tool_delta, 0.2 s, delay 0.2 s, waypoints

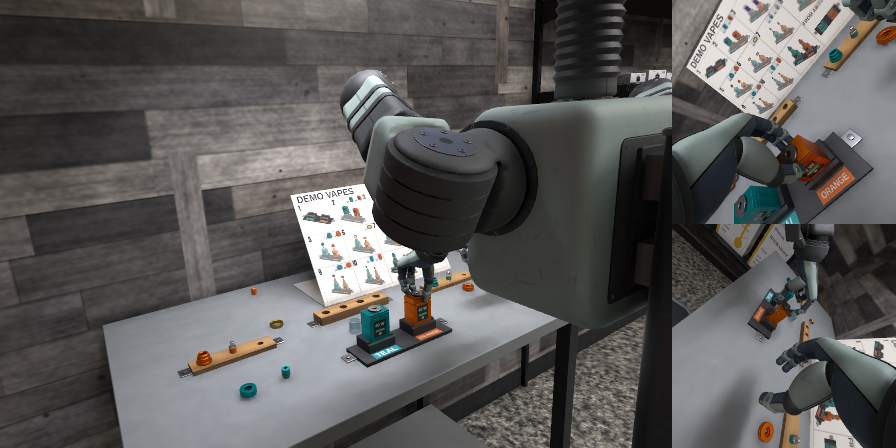R 314 337 940, 0 100 0, -97 0 -26, 40, tips 13 13 105, 20 66 106, 5 66 106, -8 34 55. L 146 365 833, 0 100 2, 53 2 -85, 26, tips 12 -20 104, 20 -58 106, 5 -58 105, -9 -36 47. Base. Camera 451, -2 24 97, 100 7 0

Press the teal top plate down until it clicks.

R501501500500500501499t500500500i500501500m500500499r500500500 L500500500500500500507t501505500i500496500m500496500r500500500 B500500500
